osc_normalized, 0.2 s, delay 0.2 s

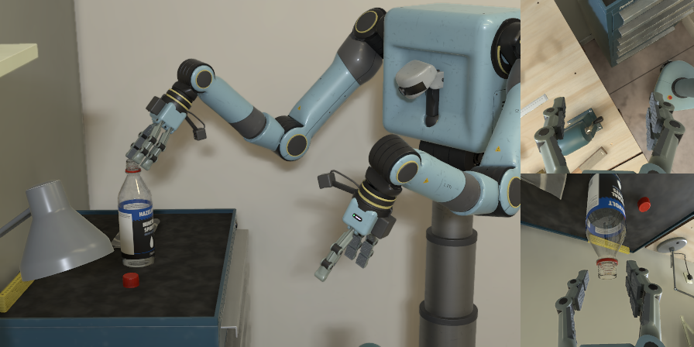R 661 -347 245, 66 -11 -75, 16 99 0, 54. L 608 254 154, 21 -37 -90, -94 -32 -9, 104. Camera 1569 1301 732, -58 -77 -27, -79 61 -2

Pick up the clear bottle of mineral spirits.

[0.011, -0.002, -0.018, 0.000, 0.000, 0.000, 0.05, 0.000, 0.000, 0.000, 0.000, 0.000, 0.000, -1.00]
